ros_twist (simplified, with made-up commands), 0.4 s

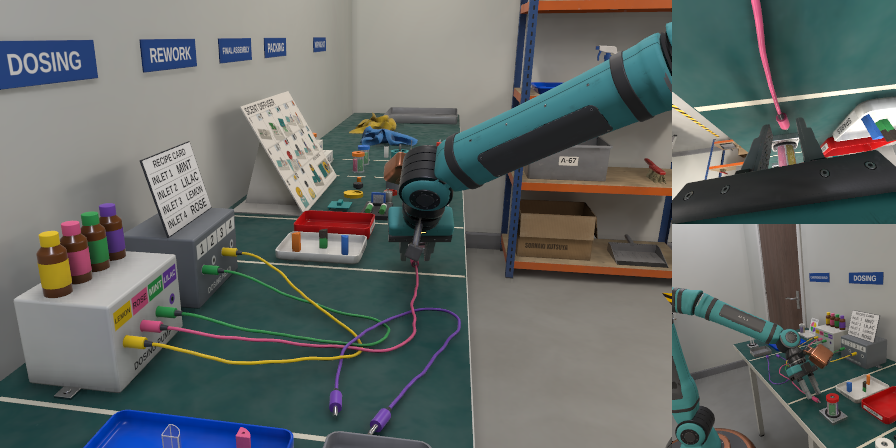R 242 -511 28, -24 -55 -80, 92 -39 0, 34. Camera 758 396 422, -35 -89 -31, -93 37 -1

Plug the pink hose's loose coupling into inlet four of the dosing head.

twist: {linear: {x: -0.002, y: -0.003, z: -0.011}, angular: {x: 0.00, y: 0.00, z: 0.00}}
gripper: {position: 0.034}
